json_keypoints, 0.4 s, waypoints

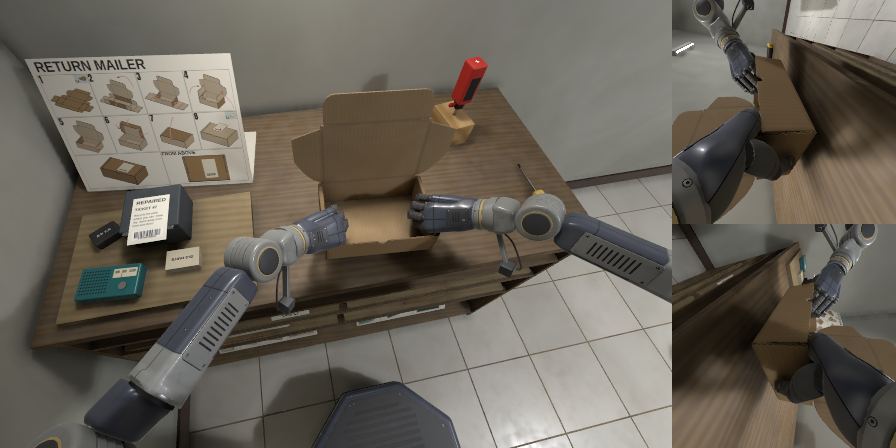R 562 -121 881, 64 6 -76, 1 100 8, 6, tips 12 33 125, 21 54 124, 4 55 124, -13 55 121, -27 57 109. L 568 101 883, 65 -10 -76, 5 99 -9, 10, tips 15 -32 125, 21 -57 124, 4 -58 124, -12 -57 121, -27 -59 109. Base. Camera 247 155 1473, 48 -11 -87, -20 -98 2
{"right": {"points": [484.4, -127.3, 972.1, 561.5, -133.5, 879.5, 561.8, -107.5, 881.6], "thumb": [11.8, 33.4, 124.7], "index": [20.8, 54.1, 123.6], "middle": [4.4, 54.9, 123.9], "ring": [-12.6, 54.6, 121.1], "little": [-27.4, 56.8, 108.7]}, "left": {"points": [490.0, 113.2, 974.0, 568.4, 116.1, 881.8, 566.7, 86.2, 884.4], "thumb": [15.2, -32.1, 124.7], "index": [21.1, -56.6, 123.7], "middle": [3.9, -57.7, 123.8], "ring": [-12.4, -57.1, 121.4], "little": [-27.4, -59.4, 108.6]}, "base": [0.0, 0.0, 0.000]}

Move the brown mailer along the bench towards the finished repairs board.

{"right": {"points": [481.9, -119.1, 973.5, 559.0, -120.9, 881.0, 559.0, -100.9, 882.8], "thumb": [14.1, 54.5, 117.6], "index": [20.7, 52.6, 123.0], "middle": [4.3, 54.5, 123.2], "ring": [-12.0, 54.1, 120.9], "little": [-27.9, 56.0, 109.1]}, "left": {"points": [488.5, 111.8, 974.6, 566.0, 107.8, 882.6, 564.6, 88.0, 884.4], "thumb": [16.9, -51.5, 118.2], "index": [20.6, -55.3, 123.1], "middle": [3.9, -56.8, 123.8], "ring": [-12.3, -56.3, 121.2], "little": [-27.5, -59.2, 108.6]}, "base": [-12.1, 84.1, -0.002]}
